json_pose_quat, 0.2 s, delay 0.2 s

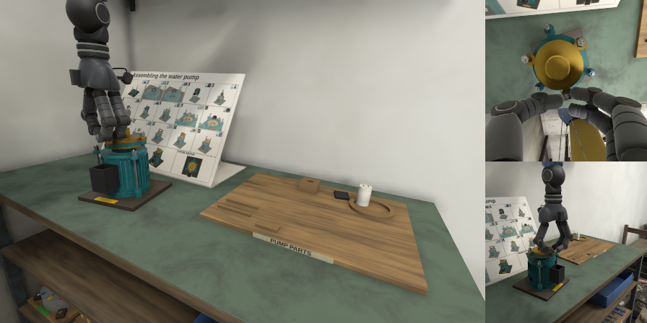R 620 -57 163, 0 0 -100, -39 -92 0, 9, tips 0 -16 158, 15 15 160, -15 15 160. Base. Camera 141 -498 303, 93 20 -30, 22 -97 4
{"arm": {"position": [0.620, -0.057, 0.163], "rotation": [0.000, -0.980, 0.200, 0.002], "gripper": 0.009, "thumb": [0.000, -0.016, 0.158], "index": [0.015, 0.015, 0.160], "middle": [-0.015, 0.015, 0.160]}, "base": [0.000, 0.000, 0.000]}

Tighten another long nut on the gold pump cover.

{"arm": {"position": [0.620, -0.057, 0.161], "rotation": [0.001, -0.985, 0.171, 0.003], "gripper": 0.000, "thumb": [0.000, -0.013, 0.158], "index": [0.015, 0.011, 0.160], "middle": [-0.015, 0.008, 0.160]}}
